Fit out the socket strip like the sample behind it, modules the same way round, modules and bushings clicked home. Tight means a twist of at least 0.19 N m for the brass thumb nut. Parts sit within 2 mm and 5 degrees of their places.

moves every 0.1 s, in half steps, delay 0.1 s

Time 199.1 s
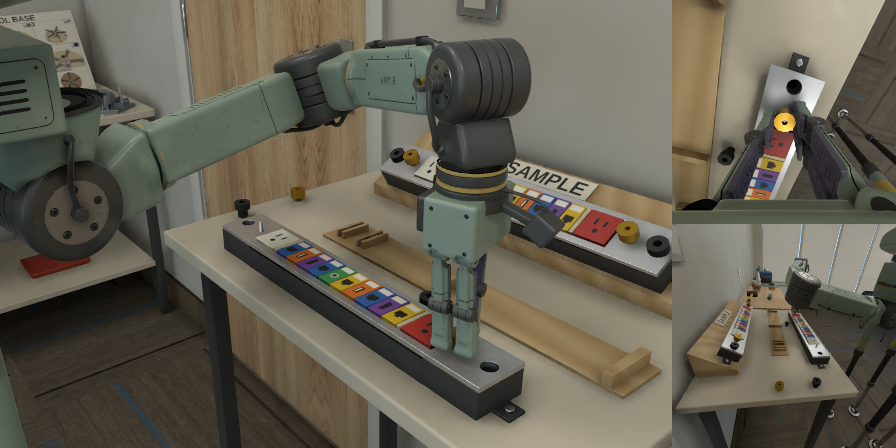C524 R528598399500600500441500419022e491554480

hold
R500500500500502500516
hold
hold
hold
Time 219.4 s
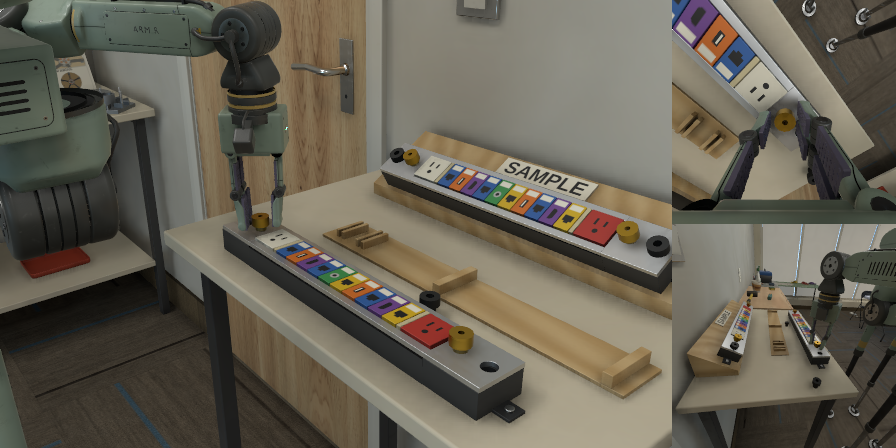C524 R471597475500600500400500497025e383538499

hold
R502500500500500498500
hold
hold
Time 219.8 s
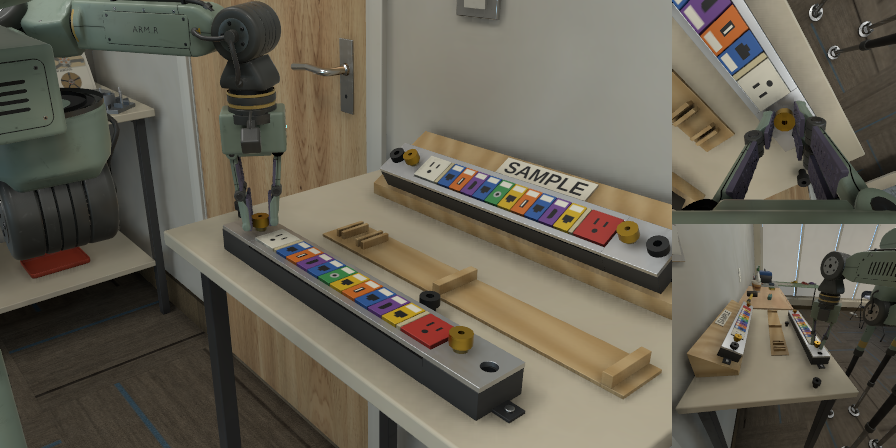C524 R470597475500600500400500494022e383538499

hold
R502500500500510500500
R502500500500550500500
R502500498500596500500
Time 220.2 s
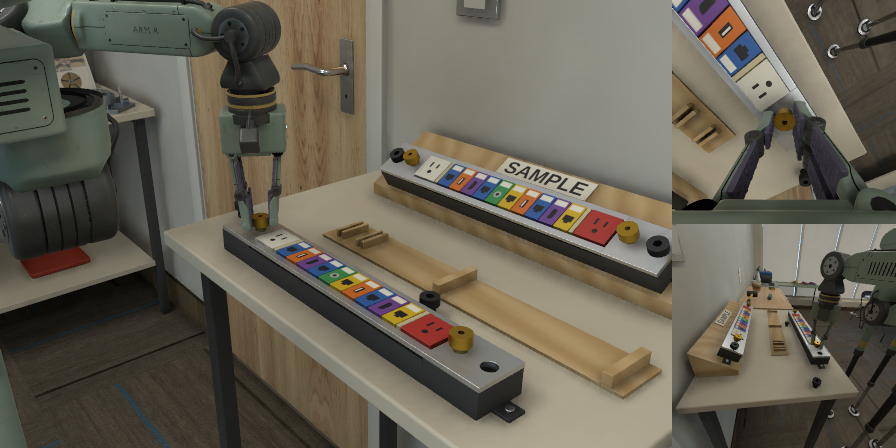C524 R470597475500600500400500507022e384541500

R502500498500622500500
R502500498500626500500e520566528
R500500498500624500500e509530512
R500500498500626500500e500504502
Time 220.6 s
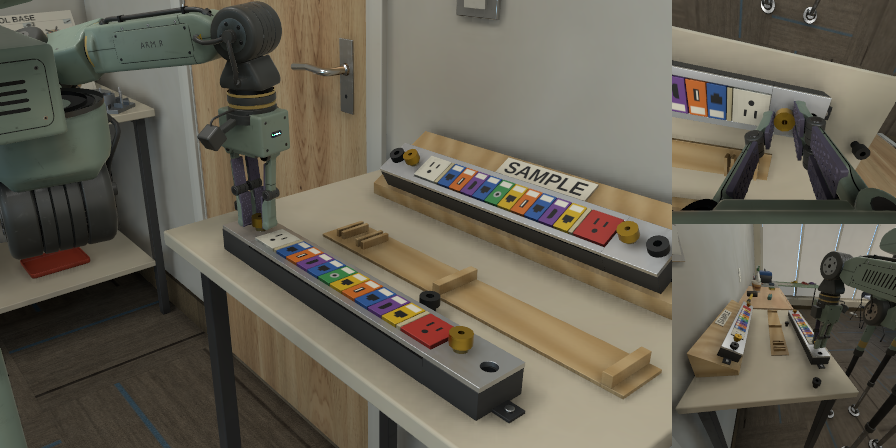C524 R470597474500600500433500575022e387552505

R500500498500626500500e502504502
R500500500500626500500e500504502
R500500500500626500500e500500500
R500500500500624500500e500504502
